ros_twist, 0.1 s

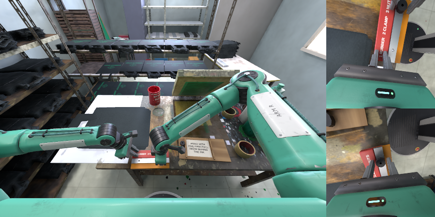R 348 9 39, 0 -1 -100, -100 1 0, 38. L 382 147 36, 1 -42 -91, -100 -1 0, 14. Base. Head 0 45. Camera 134 1 625, 71 0 -71, 0 -100 0

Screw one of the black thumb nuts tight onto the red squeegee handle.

right_twist: {linear: {x: 0.000, y: 0.000, z: 0.000}, angular: {x: 0.00, y: 0.00, z: 0.00}}
right_gripper: {position: 0.038}
left_twist: {linear: {x: 0.000, y: 0.000, z: 0.000}, angular: {x: 0.00, y: 0.00, z: 0.00}}
left_gripper: {position: 0.014}
cmd_vel: {linear: {x: 0.000, y: 0.000}, angular: {z: 0.00}}
head: {pan: 0.00, tilt: 0.00}
